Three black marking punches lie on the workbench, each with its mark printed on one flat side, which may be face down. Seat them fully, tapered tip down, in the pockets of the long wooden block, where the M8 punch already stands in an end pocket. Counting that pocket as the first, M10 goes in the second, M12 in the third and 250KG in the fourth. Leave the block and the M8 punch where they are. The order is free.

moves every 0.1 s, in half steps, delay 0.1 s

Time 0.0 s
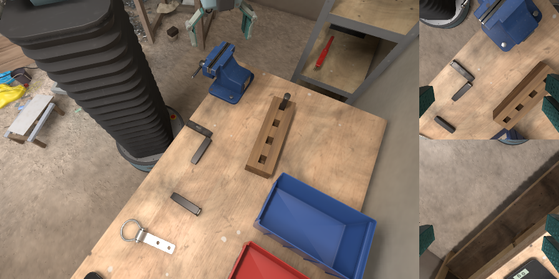C565 R358605276500600500597500525120e344566331 L501591362500600500597500524120e491507415

hold
L501500502
L507502505498498501500
L514506512496496501500
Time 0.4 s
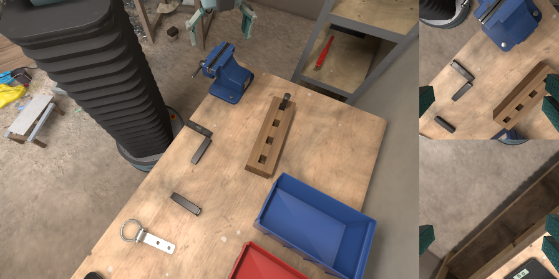C565 R358605276500600500597500525120e344566331 L501591362500600500597500524120e491507415

L525512519493496501500
L533520523490494500500
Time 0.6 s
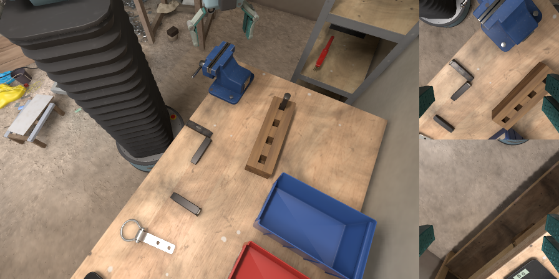C565 R358605276500600500597500525120e344566331 L503591363499600498597501526120e492509418

L536530523488492501500
L535542518486490501500
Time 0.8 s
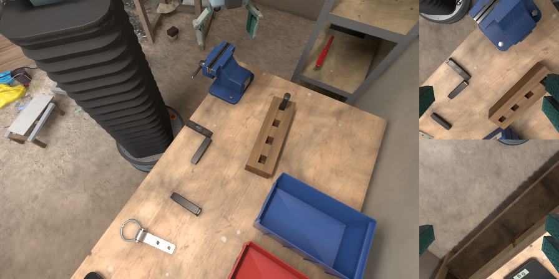C565 R358605276500600500597500525120e344566331 L506593365498600495596503527120e496515424

L527554509483488501500
L516562495482486499500
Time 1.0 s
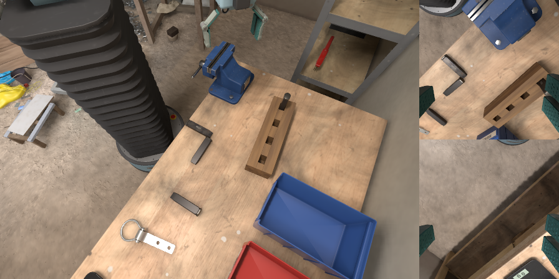C565 R359605276500600500597500525120e344566331 L510597367497599489595506530120e500525431

Re500502500 L507566479480486500500e509640528
L496564465481486502500
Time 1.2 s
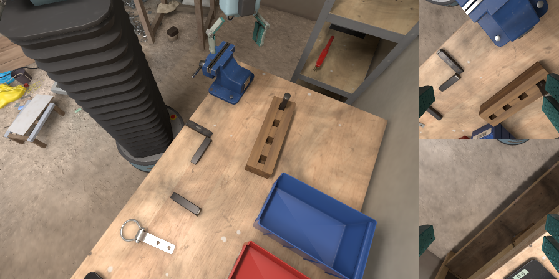C565 R359605276500600500597500525120e344566331 L512603367497598482593509534120e502539436

L485560451481486502500
L474552441483486501500
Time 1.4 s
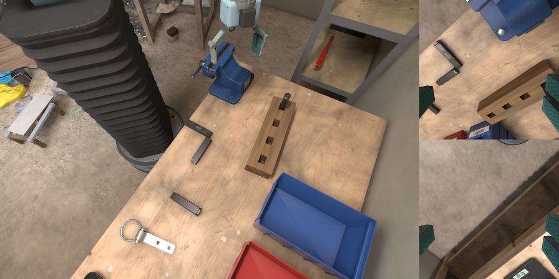C565 R359605276500600500597500525120e344566331 L512610364497597475592513538120e502553437

L469542438483488501500
L469530441486490501500
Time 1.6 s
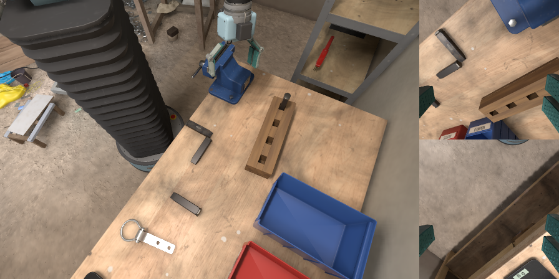C565 R359605276500600500597500525120e344566331 L510615360497595470590516541120e500567435

L471518449487492500500
L480510465490494500500
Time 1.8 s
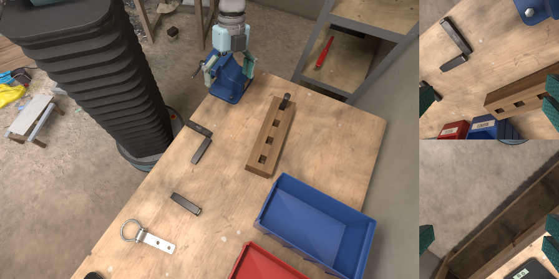C565 R359605276500600500597500525120e344566331 L506619352497593464588519544120e497577430

L488506481
L495502494
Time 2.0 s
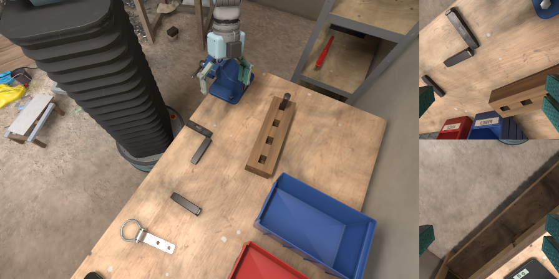C565 R359605276500600500597500525120e344566331 L504620348498592462587520545120e495581428

hold
hold
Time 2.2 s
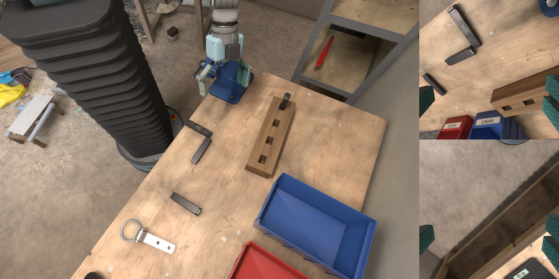C565 R358605276500600500597500525120e344566331 L503621347498592460587521545120e494583427

hold
L488510497503492500460
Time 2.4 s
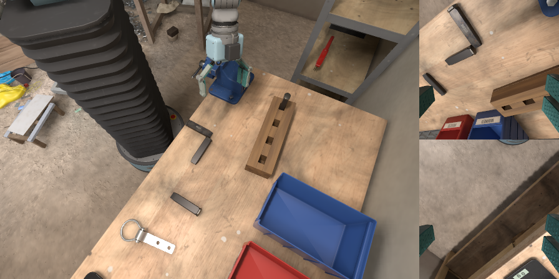C565 R359605276500600500597500525120e344566331 L503621347498592460587521545120e494583427

L472524494506484498460
L450544488512472496460
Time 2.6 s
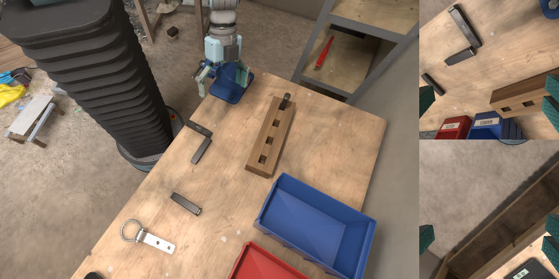C565 R359605276500600500597500525120e344566331 L502622346500592461585521549116e493584427

L433560486518462494460
L422568488519458492463
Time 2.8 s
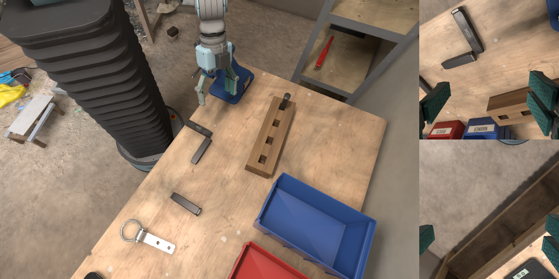C565 R359605276500600500597500525120e344566331 L497627345505594466580517558081e489591423

L419568490518458494500
L418566493518460494500
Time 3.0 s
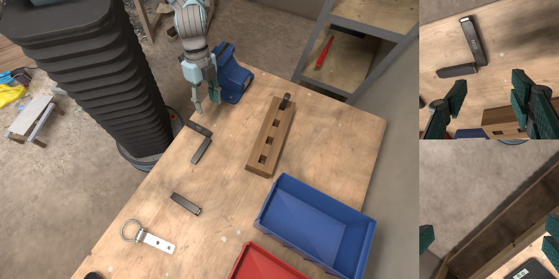C565 R359605276500600500597500525120e344566331 L489634344512596473570511571054e477602415

L424566496516462495500
L446554499512472496500
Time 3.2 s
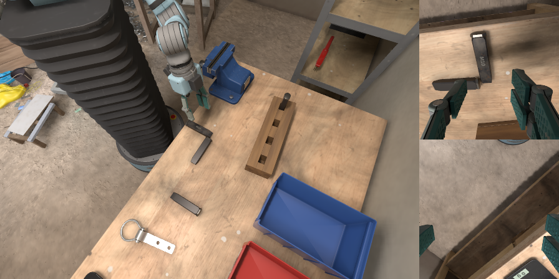C565 R358605276500600500597500525120e344566331 L480641343517597481559505580054e464610409

L472538499508486497500
L487522500504494499500
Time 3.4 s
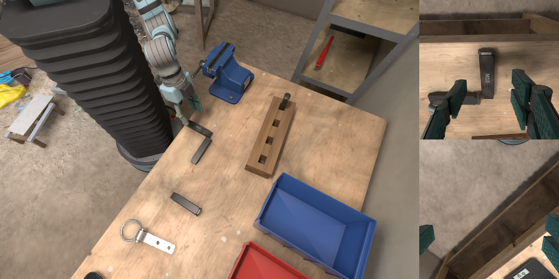C565 R358605276500600500597500525120e344566331 L476647343520597486552501586054e454613406

hold
hold
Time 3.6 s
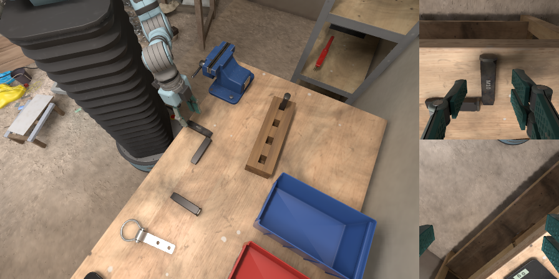C565 R358605276500600500597500525120e344566331 L475648343520597488551500586054e451614405

hold
L505518496
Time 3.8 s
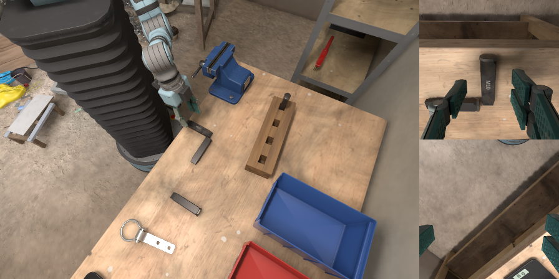C565 R359605276500600500597500525120e344566331 L475648343520597488551500586054e450614405

L511538491500502500490
L512548493
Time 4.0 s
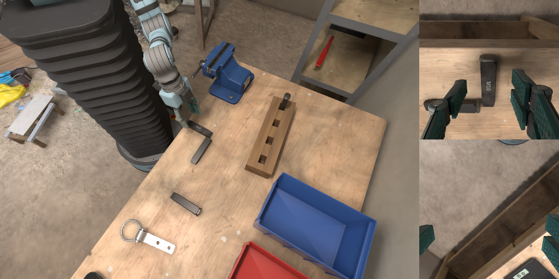C565 R358605276500600500597500525120e344566331 L475651342520597488551500586054e451614405

L511546494499502498480
L508534497
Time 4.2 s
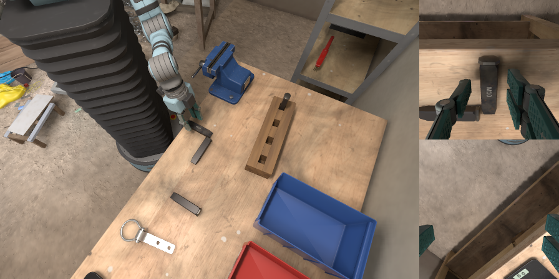C565 R358605276500600500597500525120e344566331 L477656341520597488551500586042e451614405

L504520499
L500510500
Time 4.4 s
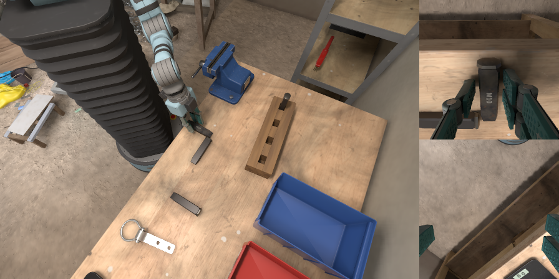C565 R359605276500600500597500525120e344566331 L477659341520597488552500586034e450614405

L500504500
hold
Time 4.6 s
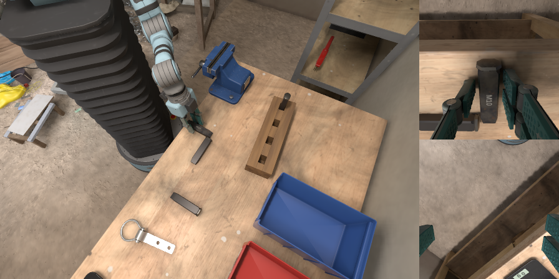C565 R359605276500600500597500525120e344566331 L477660341521597488552500586034e450614405

L500498500500500500466
hold
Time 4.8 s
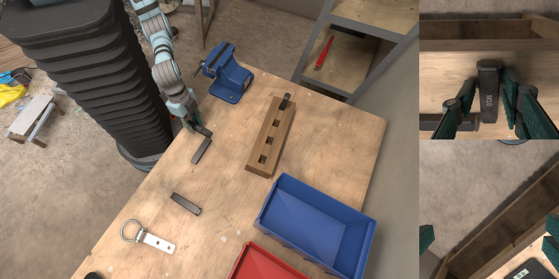C565 R358605276500600500597500525120e344566331 L477660341521597488552500586034e450614405

L500500500
hold
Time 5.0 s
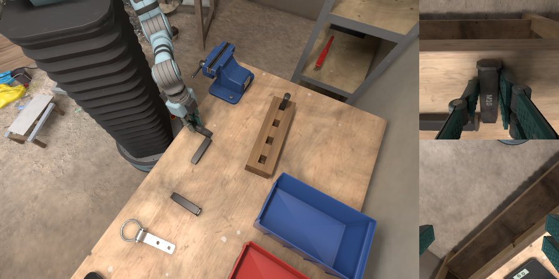C565 R359605276500600500597500525120e344566331 L477660341521597488552500586024e450614405

hold
hold
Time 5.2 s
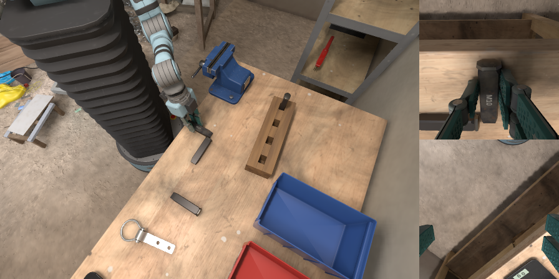C565 R358605276500600500597500525120e344566331 L477660341521597488552500586024e450614405

L500484500
L504466502500502497500
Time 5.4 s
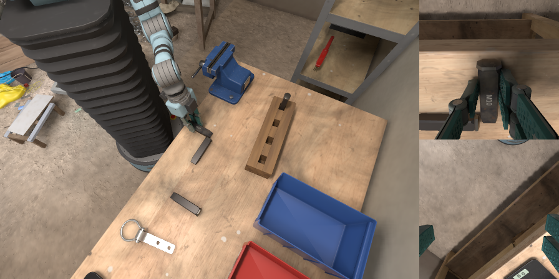C565 R358605276500600500597500525120e344566331 L477660341520597488552500586023e450614405

L526442500503520488500
L550428499507540474500
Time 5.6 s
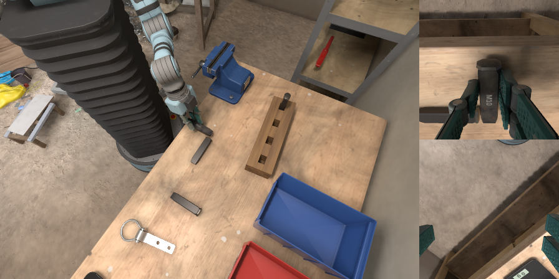C565 R359605276500600500597500525120e344566331 L478656341522597488553499585023e451614405

L568436500513556462500
L578456502518562455500
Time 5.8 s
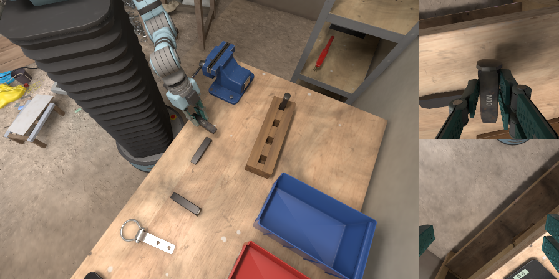C565 R359605276500600500597500525120e344566331 L484648341530594486567490574023e453613405

L581468503524564453500
L579470504529566452500
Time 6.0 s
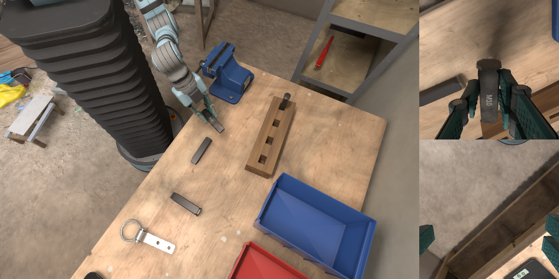C565 R359605276500600500597500525120e344566331 L492645341540590485579474556023e456613406

L576470504533566451500
L572470505536564449500
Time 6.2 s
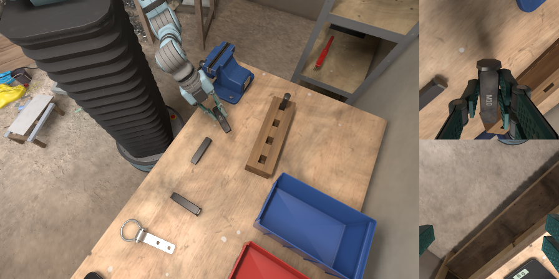C565 R359605276500600500597500525120e344566331 L501642342551584483584456533023e458612407

L568472505539562449500
L565472505543558451500
